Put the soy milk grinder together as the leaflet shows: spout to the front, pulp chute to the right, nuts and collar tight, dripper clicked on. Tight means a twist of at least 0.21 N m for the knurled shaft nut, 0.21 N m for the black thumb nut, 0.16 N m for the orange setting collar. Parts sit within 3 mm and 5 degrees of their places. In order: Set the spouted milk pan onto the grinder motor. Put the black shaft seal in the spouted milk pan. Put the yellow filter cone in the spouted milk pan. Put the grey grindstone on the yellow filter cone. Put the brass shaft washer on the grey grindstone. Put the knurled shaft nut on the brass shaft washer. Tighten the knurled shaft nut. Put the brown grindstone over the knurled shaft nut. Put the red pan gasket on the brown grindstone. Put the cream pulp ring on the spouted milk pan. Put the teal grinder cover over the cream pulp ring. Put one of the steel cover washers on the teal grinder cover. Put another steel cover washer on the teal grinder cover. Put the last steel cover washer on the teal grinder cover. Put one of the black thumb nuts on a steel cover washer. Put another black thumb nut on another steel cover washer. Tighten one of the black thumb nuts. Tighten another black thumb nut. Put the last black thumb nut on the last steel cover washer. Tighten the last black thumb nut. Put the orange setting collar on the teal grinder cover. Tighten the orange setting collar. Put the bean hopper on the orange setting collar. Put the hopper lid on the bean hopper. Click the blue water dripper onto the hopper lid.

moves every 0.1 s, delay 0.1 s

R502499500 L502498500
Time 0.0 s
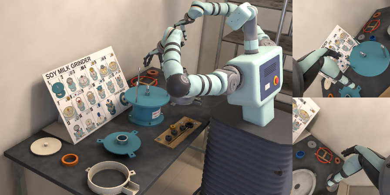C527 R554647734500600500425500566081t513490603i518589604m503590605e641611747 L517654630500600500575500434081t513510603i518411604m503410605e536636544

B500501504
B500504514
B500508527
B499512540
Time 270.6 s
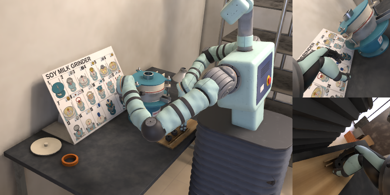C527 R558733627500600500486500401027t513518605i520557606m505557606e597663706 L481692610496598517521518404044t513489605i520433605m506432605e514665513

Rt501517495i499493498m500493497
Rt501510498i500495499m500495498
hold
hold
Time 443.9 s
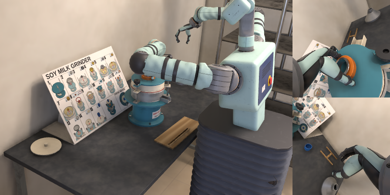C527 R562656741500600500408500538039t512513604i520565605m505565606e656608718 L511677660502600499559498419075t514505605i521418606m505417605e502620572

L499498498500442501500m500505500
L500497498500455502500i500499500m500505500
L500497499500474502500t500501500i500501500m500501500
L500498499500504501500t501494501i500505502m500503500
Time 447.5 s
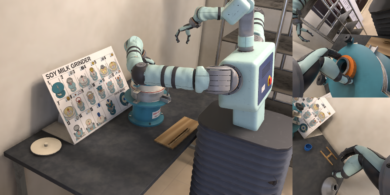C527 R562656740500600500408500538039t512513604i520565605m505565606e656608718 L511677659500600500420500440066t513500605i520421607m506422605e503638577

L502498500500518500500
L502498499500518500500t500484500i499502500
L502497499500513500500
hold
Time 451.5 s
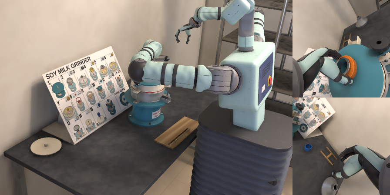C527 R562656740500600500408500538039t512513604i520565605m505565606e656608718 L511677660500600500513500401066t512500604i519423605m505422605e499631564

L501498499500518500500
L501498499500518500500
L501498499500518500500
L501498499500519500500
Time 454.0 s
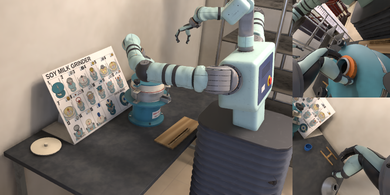C527 R562656740500600500408500538039t512513604i520565605m505565606e656608718 L511677659500600500405500469067t513501604i519422605m505422606e507639586

L501498498500501500500t499501500i500499500m500498500
L500498498500480501500t498501500i500498500m500497500e490500483
L500499499499457501500t499502500i500497500m500497500
L500499498500447500500t500507499i500494500m500491500
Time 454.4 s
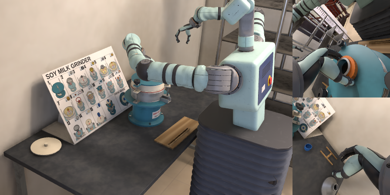C527 R562656741500600500408500538039t512513604i520565605m505565606e656608718 L511677660499600499412499453072t513505604i520421605m505420606e504639578

L500498498501445500500t500507499i500494500m500491500
L500499498501445500500t500504499i500494499
L500498499501445500500i500496499
L500498499501445500500t500499500
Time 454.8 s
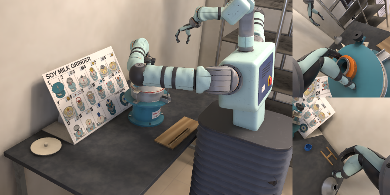C527 R562656740500600500408500538039t512513604i520565605m505565606e656608718 L511677659499600498475498403081t513511603i520413605m505411606e499632565

L500499499501445500500t500492502i500505501m500502500
L500498498502445500500t500490502i500508501m500504500
L500498498501448501500t500491501
L500498499501462501500i500505500m500504500
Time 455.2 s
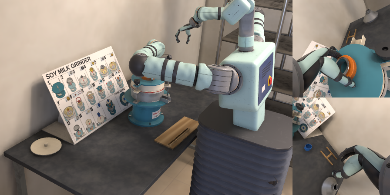C527 R562656741500600500408500538039t512513604i520565605m505565606e656608718 L511677659501600499555498416075t513503605i520418606m505414606e501622571

L499497499501478501500t500497500i500504500m500504500
L499498498500490501500t500501500i500505500m500504500
L500498499i500499500m500504500
Li500499500m500504500
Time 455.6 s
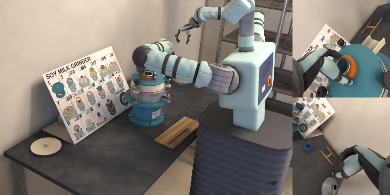C527 R562656741500600500408500538039t512513604i520565605m505565606e656608718 L511677660501600500577499436070t512503604i520422605m505418606e503620575

Lm500504500
Lm500505500
Lm500505500
L500499498500501500500t501494501i500502500m500501500
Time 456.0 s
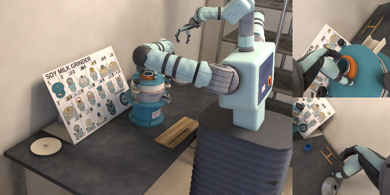C527 R562656740500600500408500538039t512513604i520565605m505565606e656608718 L511677660500600500577500436069t512503604i520421605m505422606e503620575

L501499498500508500500t501487501i500505500m500504499
L501498498500515500500t501481501i500508501m500507499
L500498499500518500500m500508499
L500498499501517500500t498483500i500510500m501510499
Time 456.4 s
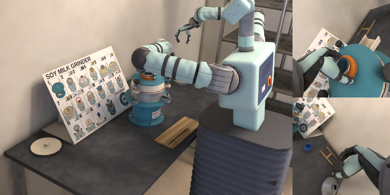C527 R562656740500600500408500538039t512513604i520565605m505565606e656608718 L511677659500600499563499423066t515500605i520422606m504423605e501622571

L501499499501513500500
L501499499500509500500t496483500i500509500
L501498499500507500500t495482500
L501498499500507500500
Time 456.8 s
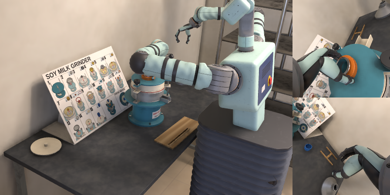C527 R562656741500600500408500538039t512513604i520565605m505565606e656608718 L511677660500600499551500414065t515501605i520423605m504423605e500624568

L501498499500507500500
L501498499501507500500
L501498499501507500500t494482500m502508500
L501498499500507500500
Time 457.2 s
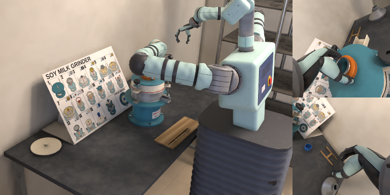C527 R562656740500600500408500538039t512513604i520565605m505565606e656608718 L511677660500600500543500410065t514501605i520423605m504423605e500625567

L501498499500507500500
L501498499500499500500
Lt492482500
hold
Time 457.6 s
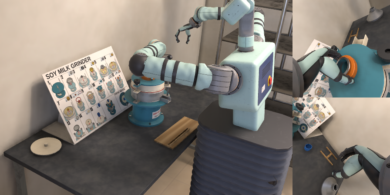C527 R562656740500600500408500538039t512513604i520565605m505565606e656608718 L511677660500600499543499410065t513501605i520423605m505423605e500625567

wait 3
Rt500497501i499504501m500502500
Rt500490501i499512502m500508501
Rt500482500i498518500m499517500
Rt500480499i498516499m498520500
